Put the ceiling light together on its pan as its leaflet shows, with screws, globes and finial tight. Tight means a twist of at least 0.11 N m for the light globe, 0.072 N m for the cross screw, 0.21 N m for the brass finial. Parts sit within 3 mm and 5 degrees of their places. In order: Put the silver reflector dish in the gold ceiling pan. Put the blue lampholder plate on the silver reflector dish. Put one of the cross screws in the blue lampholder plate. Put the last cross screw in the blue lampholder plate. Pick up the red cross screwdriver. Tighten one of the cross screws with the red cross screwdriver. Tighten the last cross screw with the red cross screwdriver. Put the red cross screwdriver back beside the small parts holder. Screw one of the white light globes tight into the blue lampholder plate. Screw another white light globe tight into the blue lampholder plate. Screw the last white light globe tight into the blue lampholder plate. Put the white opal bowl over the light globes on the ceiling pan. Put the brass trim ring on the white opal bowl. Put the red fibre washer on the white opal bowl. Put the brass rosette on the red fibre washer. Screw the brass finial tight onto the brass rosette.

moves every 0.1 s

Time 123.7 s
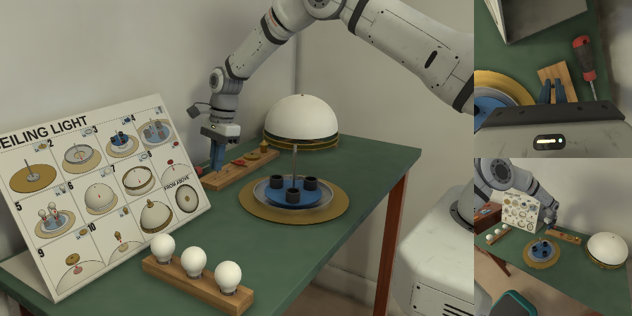C522 R487616513487599490437500578008e547507465

R537470490500503500500
R545472488500503500500
R549473487500503500500
R550473486499504500500
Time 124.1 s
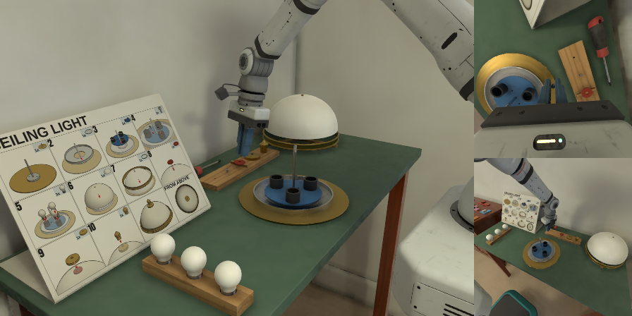C522 R503605509485598490440499580008e559488460

R549474487499504499500
R549475487500503499500
R547478487500503499500
R544481488499503499500
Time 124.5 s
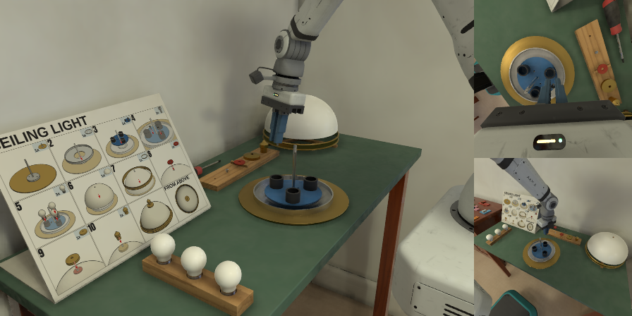C522 R524595503485598491444499583008e573474452

R539488490499503499500
R534497492500502500500
R525510494500502500500
R517521496
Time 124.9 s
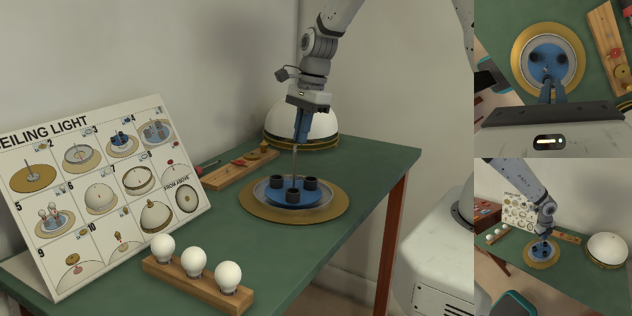C522 R540595499484598491448499585008e581469449

R508533498
R502540499
R497537497
R493529496
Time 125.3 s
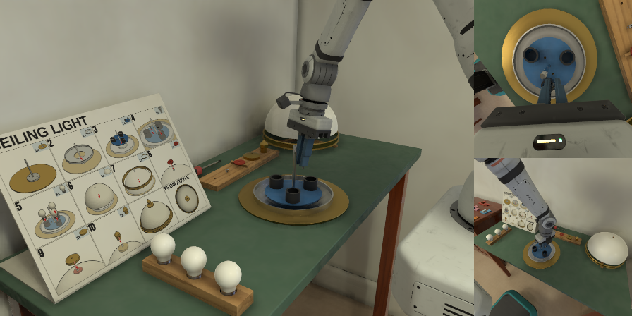C522 R540610498485598491448500585008e576475457

R494522496
R497519498
R499511499
hold
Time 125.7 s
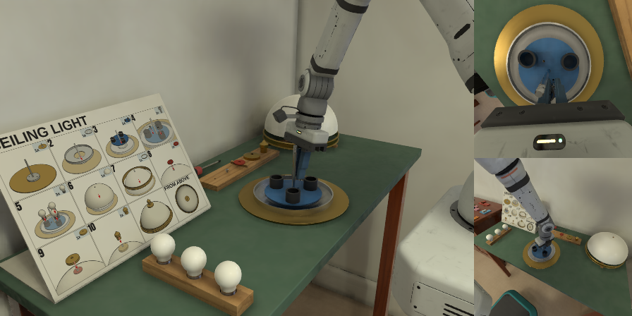C522 R538617497485598491448500585008e573480460

hold
R500500500
hold
hold
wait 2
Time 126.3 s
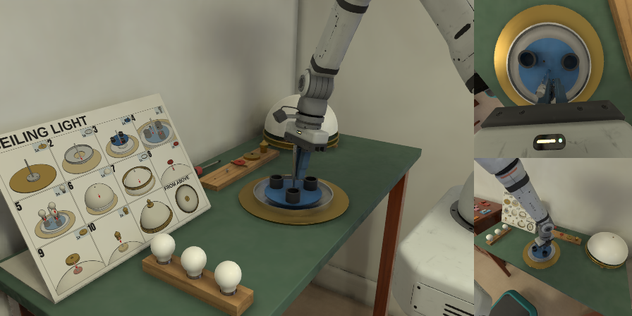C522 R538617497485598491448500585008e573480460

hold
R498501499
R497504499
R497508499500499499500
R499510499
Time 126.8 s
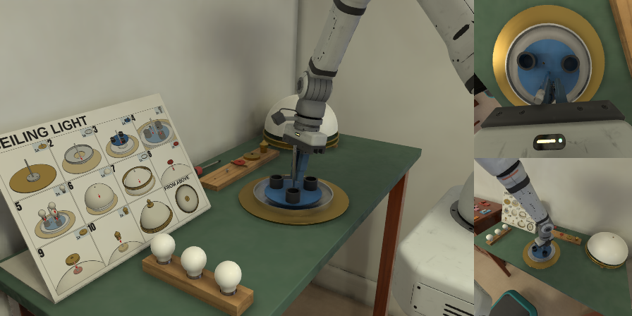C522 R537618497485599491447500585008e571481461

R500509500500500500500
R501507500
R501506500
R500504500
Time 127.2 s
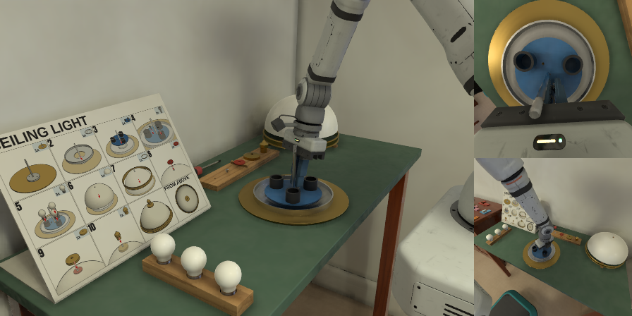C522 R538622497486599491447500585008e570483463

R500503500
R500503500
hold
hold
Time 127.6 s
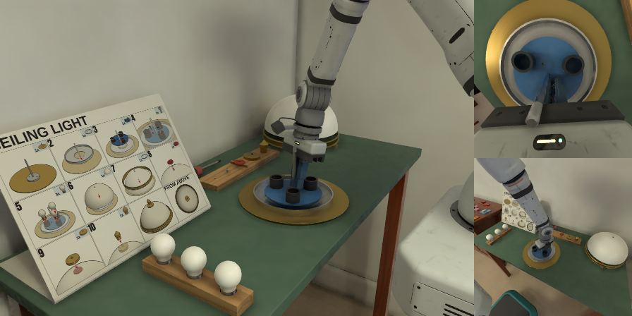C522 R538623497485599491447500585008e570484464

R500500500
hold
R500500500500500500503
hold
hold
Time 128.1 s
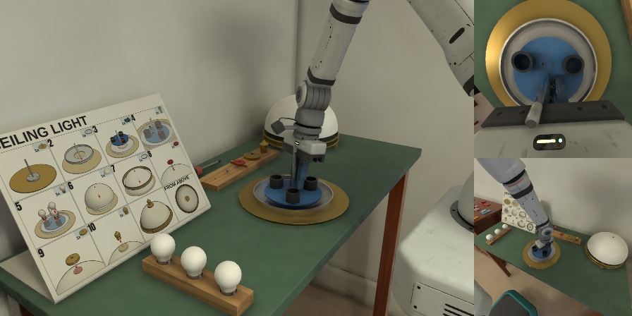C522 R537623497485599491447500585011e570484464

hold
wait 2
R501486500
R502472502
R507468507500498500500
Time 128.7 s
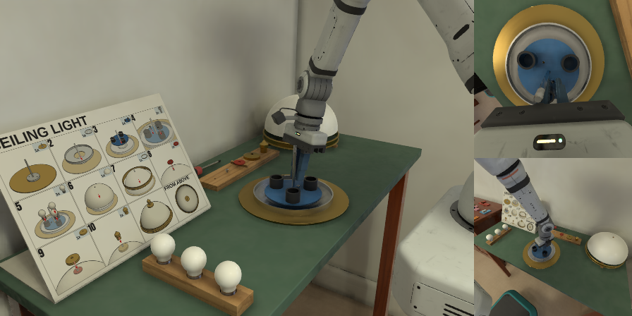C522 R538616497485599491447500585011e572481461

R508473513500494500503
R489485520500484500500
R466497523500473500506
R451504524500467500500
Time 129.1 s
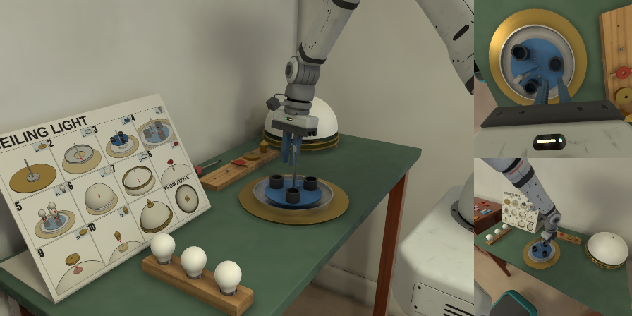C522 R533610505488598488429500570017e571481461

R448505525500465500503
R448505525500464500500
R448506525500464500503
R448506526500465500500
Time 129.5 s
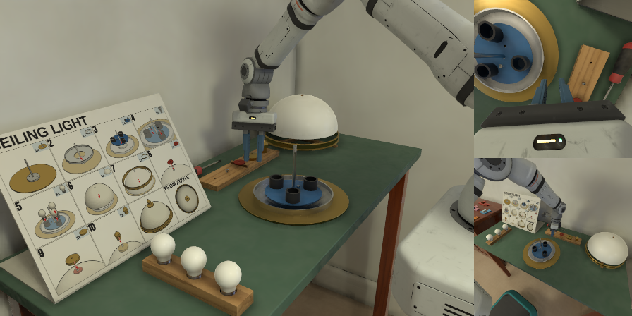C522 R508613517498598482402501518023e557498468

R451506525501467501500
R461512519501474501500
R475517512501483501500
R488512506500492501500
